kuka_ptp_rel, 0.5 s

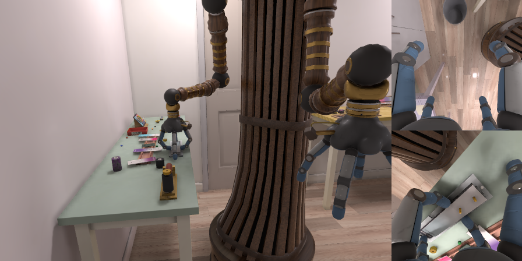R joints -25 -33 26 118 13 -88 45, 309 -346 11, 0 -1 -100, 72 -69 0, 44, tips 0 -34 164, 137 0 164, 0 30 162, -138 0 164. L joints 23 4 6 110 0 -114 61, 492 466 147, 0 0 -100, 0 -100 0, 195, tips 0 110 179, 110 0 179, 0 -110 179, -110 0 179. Torso joints 567. Base. Camera 1095 537 445, -71 -65 -27, -67 74 -4

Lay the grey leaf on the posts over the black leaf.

R: PTP_REL {A1 0.28, A2 -0.65, A3 -0.98, A4 0.57, A5 -0.25, A6 0.26, A7 0.69}
R: GRIP(42.3)
R: SET_thumb({thumb_x 0.0, thumb_y 1.2, thumb_z -1.4})
